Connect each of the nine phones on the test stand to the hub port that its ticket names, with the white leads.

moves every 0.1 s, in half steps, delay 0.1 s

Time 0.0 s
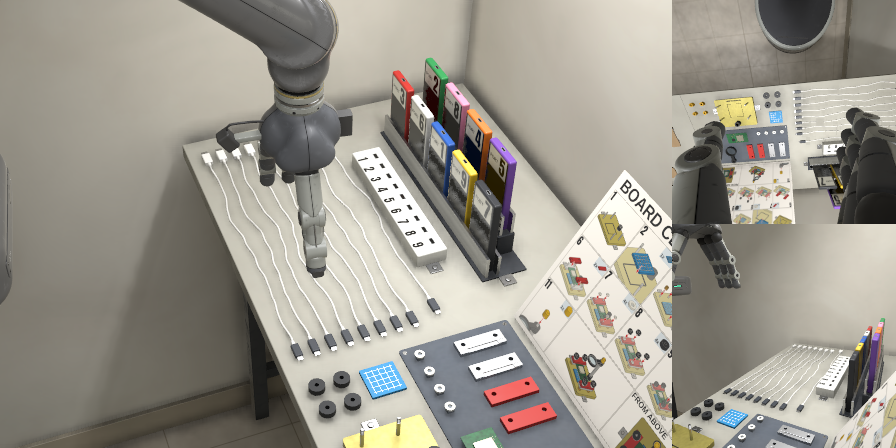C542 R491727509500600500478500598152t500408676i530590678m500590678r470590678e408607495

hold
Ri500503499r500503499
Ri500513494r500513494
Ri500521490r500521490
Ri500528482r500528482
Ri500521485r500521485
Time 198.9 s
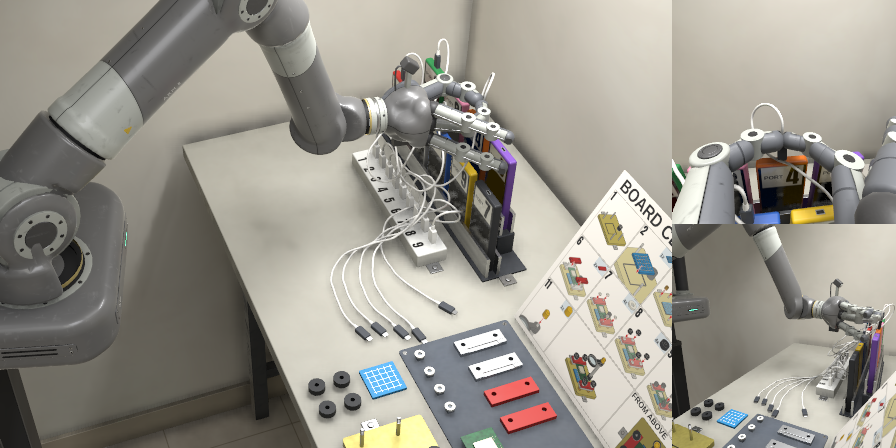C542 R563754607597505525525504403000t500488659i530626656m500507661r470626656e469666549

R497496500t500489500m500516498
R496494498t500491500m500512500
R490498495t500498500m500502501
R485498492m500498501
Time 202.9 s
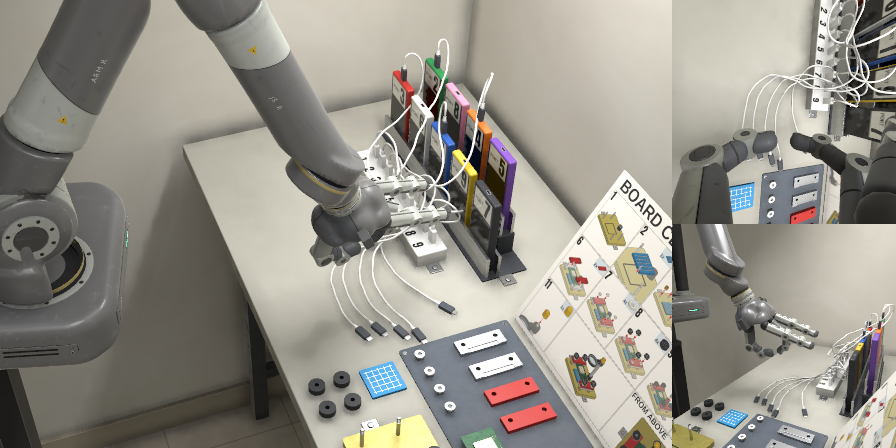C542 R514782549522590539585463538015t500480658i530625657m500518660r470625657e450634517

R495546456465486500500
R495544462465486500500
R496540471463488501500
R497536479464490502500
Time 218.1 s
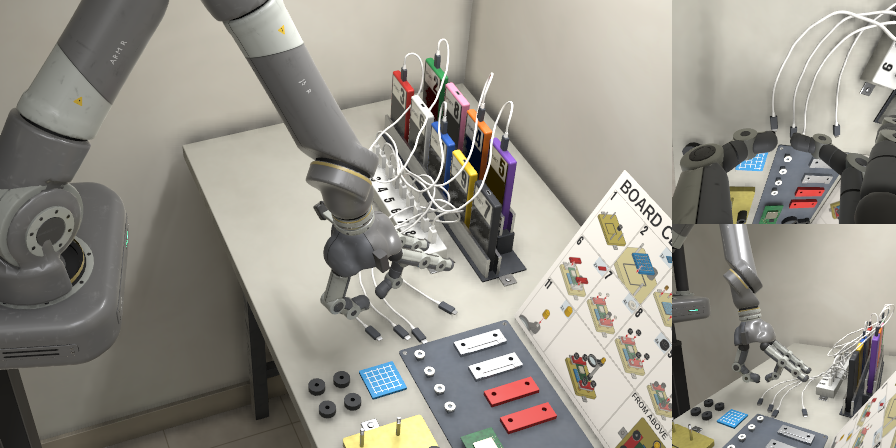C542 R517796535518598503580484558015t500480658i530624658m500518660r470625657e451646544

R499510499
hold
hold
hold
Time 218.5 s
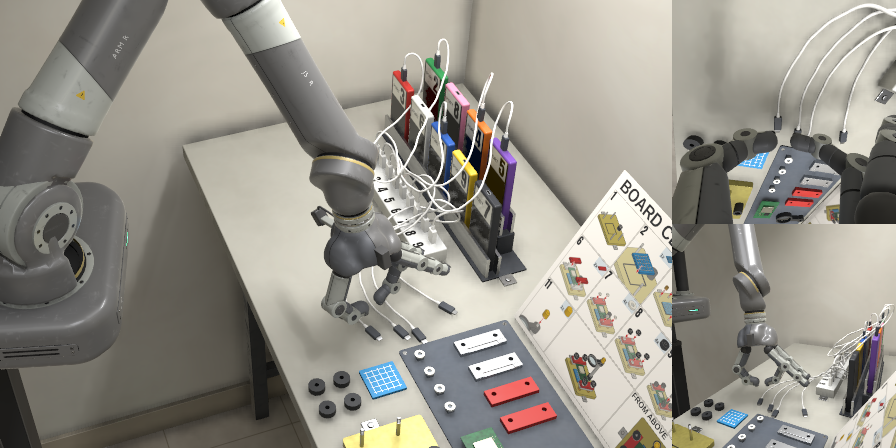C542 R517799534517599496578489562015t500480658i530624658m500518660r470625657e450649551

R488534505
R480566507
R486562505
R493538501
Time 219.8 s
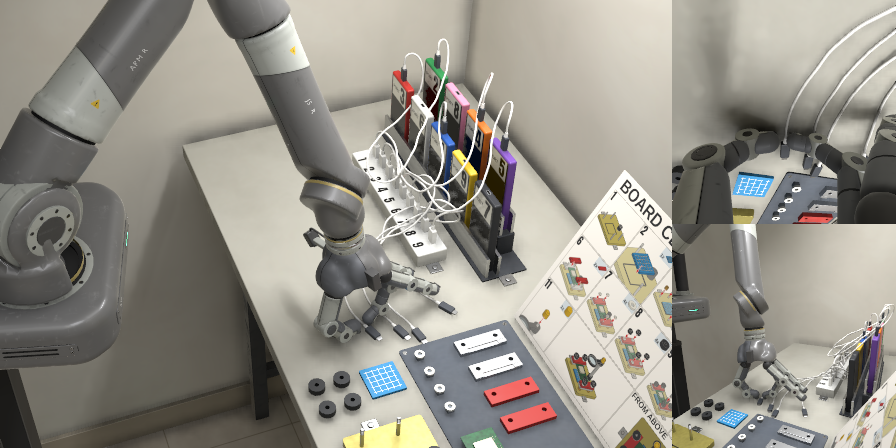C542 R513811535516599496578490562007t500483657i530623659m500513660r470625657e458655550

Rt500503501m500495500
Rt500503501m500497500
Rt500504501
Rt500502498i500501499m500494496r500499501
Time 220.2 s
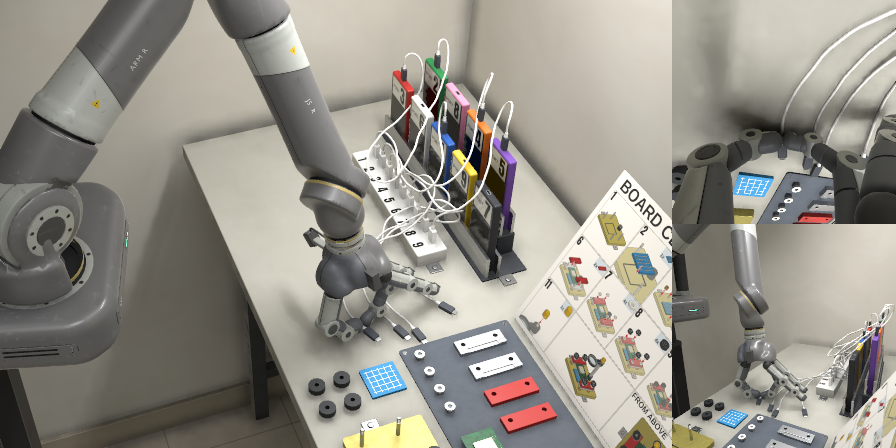C542 R513811535517599496578490562000t500486657i530623659m500508661r470625657e458655550

Rt500509494i500498501m500482488r500496503
Rt500517489i500495504m500471478r500493506
Rt500519487i500492506m500469475r500492507
Ri500493505m500470476r500492506
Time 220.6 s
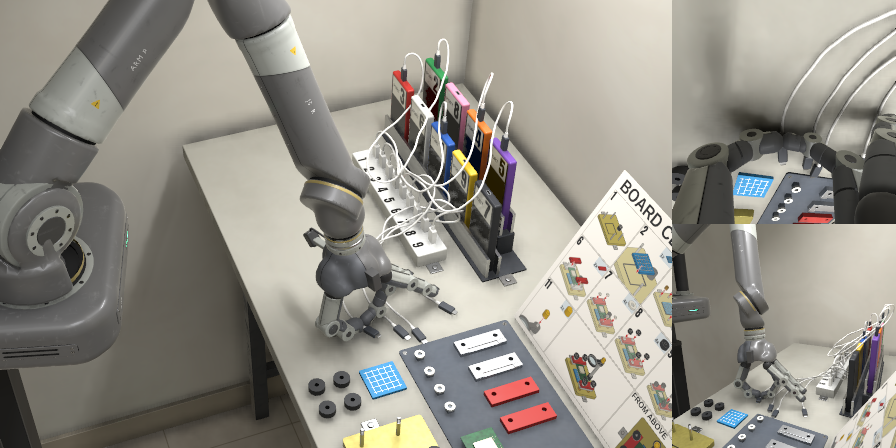C542 R513811536517599496578490562000t500487657i530618663m500507660r470621660e458655550

Rt500519487i500495503m500469475r500492506
Ri500507494r500505495
Ri500507494r500512489
Ri500507494
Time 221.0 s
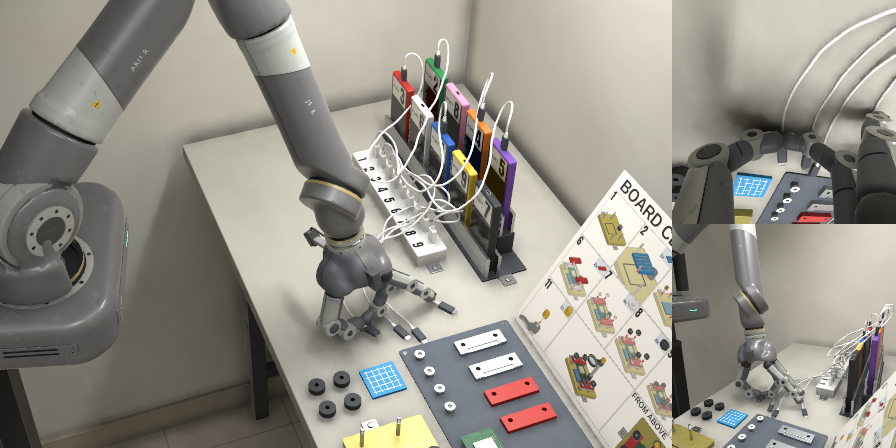C542 R514811536517598497578489562000t500487657i530611668m500506660r470614666e458655549

Ri500507494
Ri500507494r500503498
hold
Ri500507494
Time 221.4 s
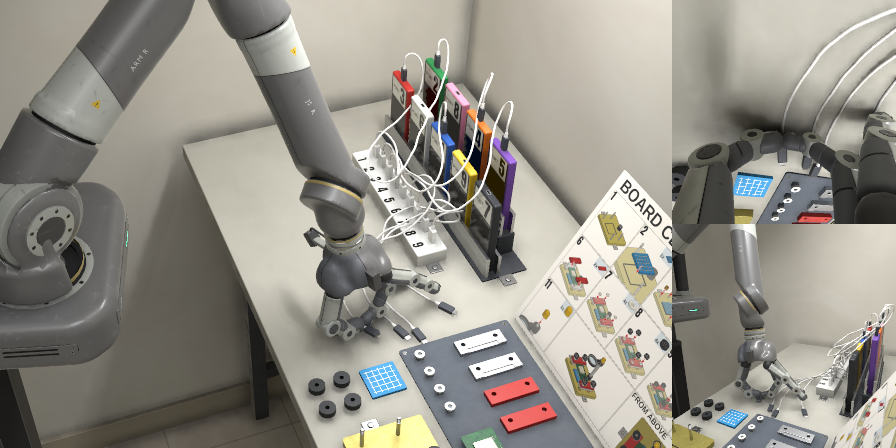C542 R514811536517599496578489562000t500487657i530613666m500506660r470626655e458655550

hold
hold
hold
R492484497501502499500
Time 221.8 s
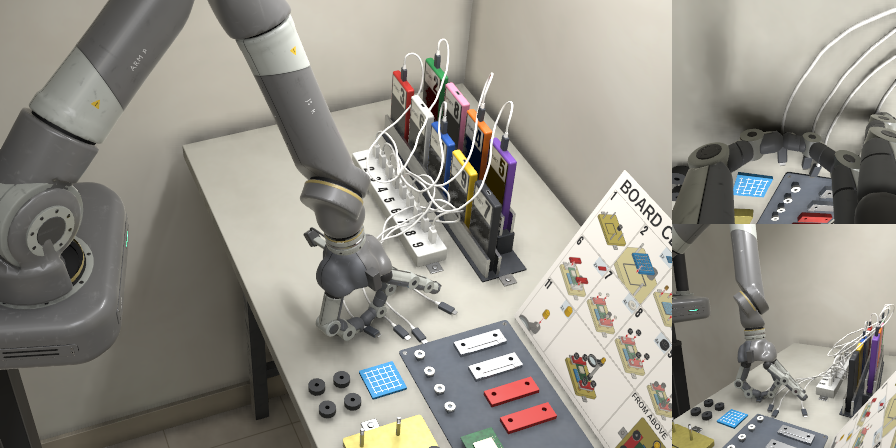C542 R514811536517599496578489562000t500487657i530615665m500506660r470626656e458655550

R485468495506506497500
R487462498517512495500
R494464503524518494500e513450404
R504462504529522493500e509456406
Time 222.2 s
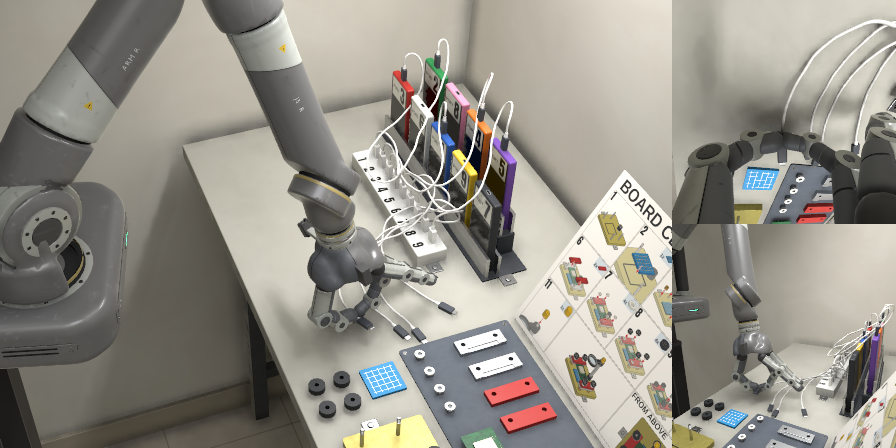C542 R511804536519598503581482555000t500487658i530615665m500506660r470626656e457648542

R505458512529522493500e500462416
R509454519529522493500
R514452525529522493500
R520450531529522493500
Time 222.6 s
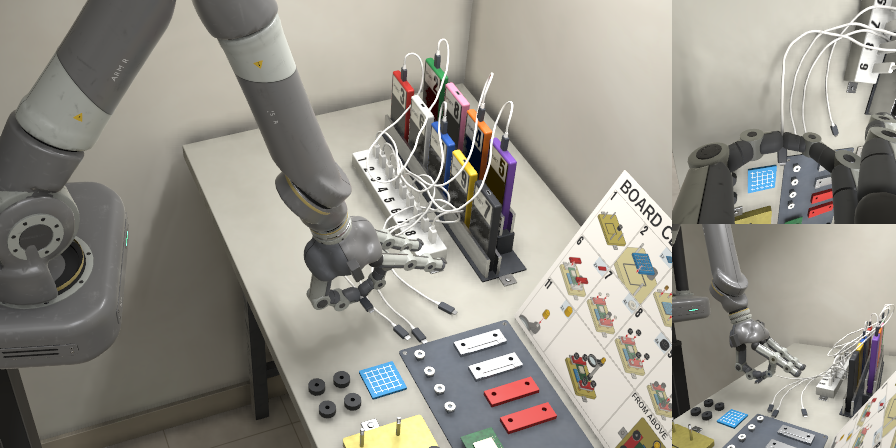C542 R513795539527594520588467535000t500487658i530615665m500506660r470626656e456639525

R519450536529520493500
R522448542529520493500
R525446545529522493500
R526446552530522492500
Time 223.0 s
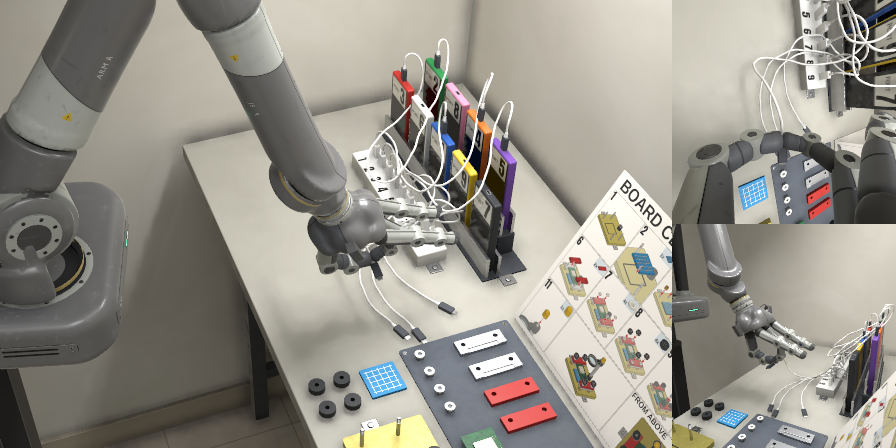C542 R518783548536587534590457512000t500487658i530615665m500506660r470626656e451635520

R527450557530522492500
R527452559529520493500
R526454565529520493500
R525456569529522493500e485500525
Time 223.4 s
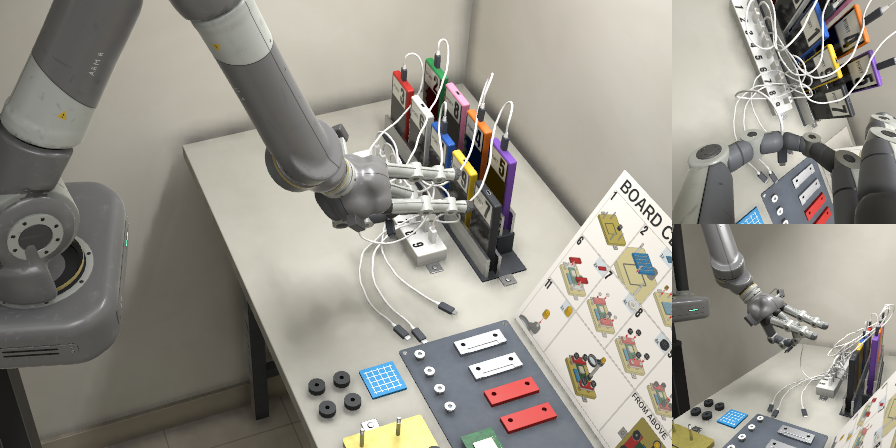C542 R524772561548576545587453487000t500487658i530615665m500506660r470626656e446632519

R523458571527522491500
R520464573527522491500
R520468573529522490500
R519472575529522490500
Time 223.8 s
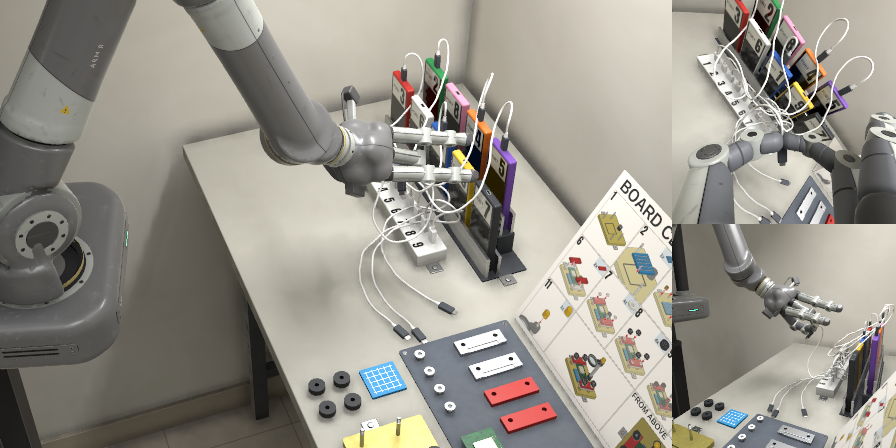C542 R529763577560562551580453463000t500487658i530615665m500506660r470626656e443633525

R516478577529522493500
R514482579529522493500
R513486577529522490500e501528561
R512488578529522490500e501534567
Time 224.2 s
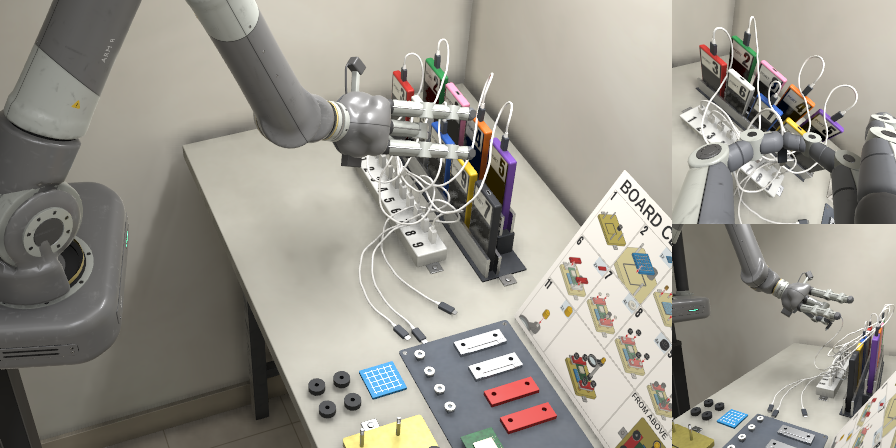C542 R533757595571547551570460440000t500487658i530615665m500506660r470626656e444636535

R510492577527522491500
R510498574527522491500
R510500571530522492500
R511504569530522492500
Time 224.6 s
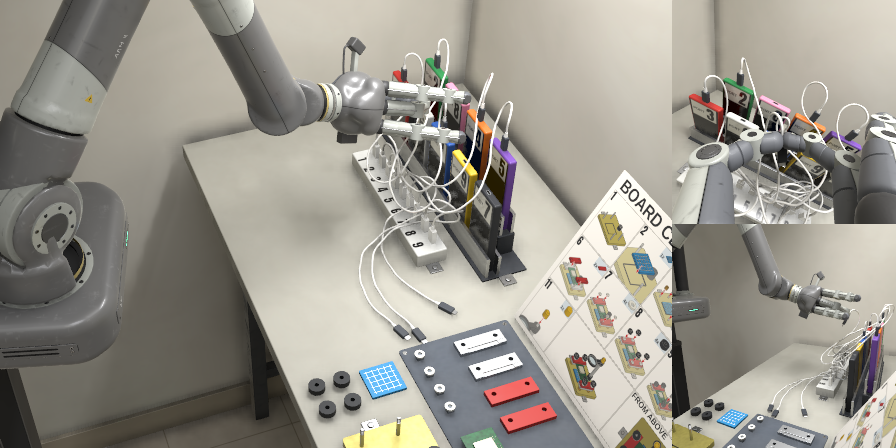C542 R536756612582532547556471422000t500487658i530615665m500506660r470626656e444644549

R509506567527522491500
R510508559527522491500
R511510554529522493500
R513512547529522493500
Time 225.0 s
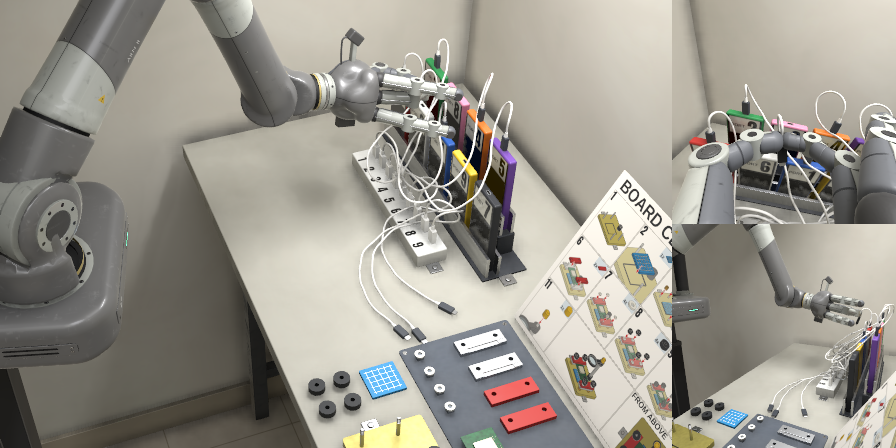C542 R539757626591518538540487409000t500487658i530615665m500506660r470626656e445656562

R512514540527522491500
R510516529520516493500
R509516516513510496500
R505508506
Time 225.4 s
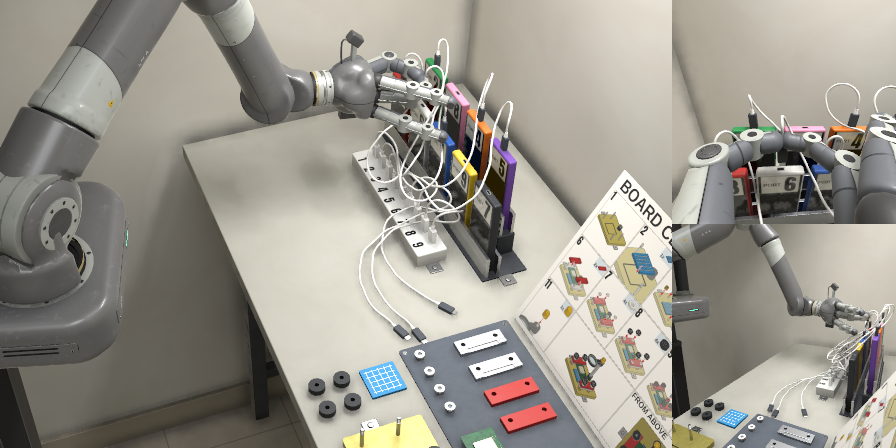C542 R542760633596508527527502404000t500487658i530615665m500506660r470626656e446669572

R501502501
hold
hold
R500506497500502500500
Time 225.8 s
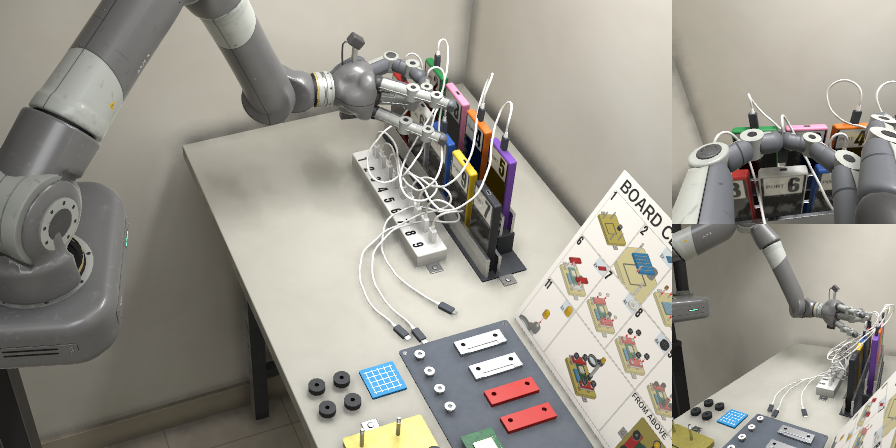C542 R542761634596507526526503403000t500487658i530615665m500506660r470626656e446672573

R499512496501506499500
R499510499
hold
hold
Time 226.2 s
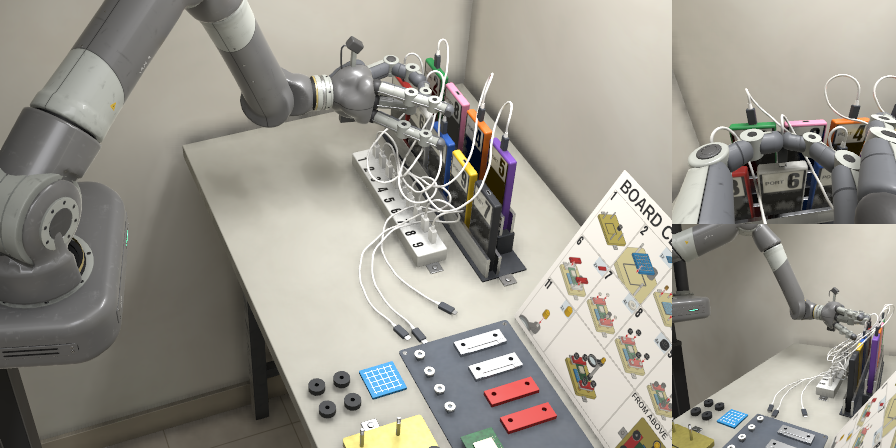C542 R542763634597506523523503403000t500487658i530615665m500506660r470626656e446674574

hold
R503504500
R504506499
R506506500
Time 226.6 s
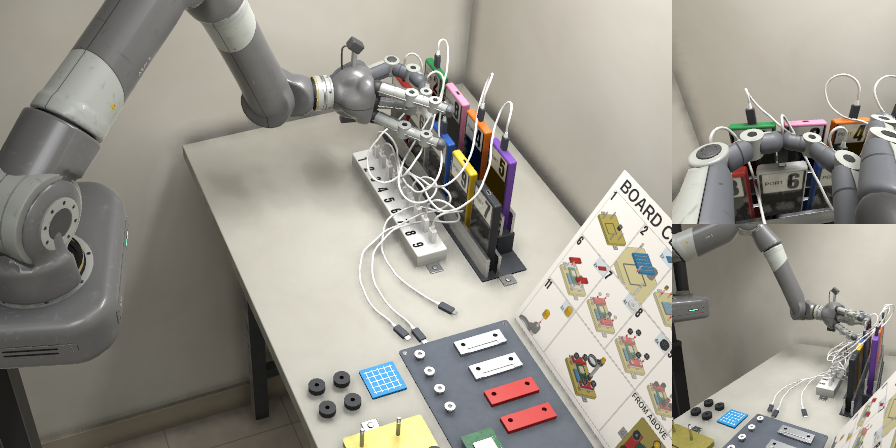C542 R542763633597506523523503403000t500487658i530615665m500506660r470626656e446674574

R504506502
R501508499
R499510499
R494512497
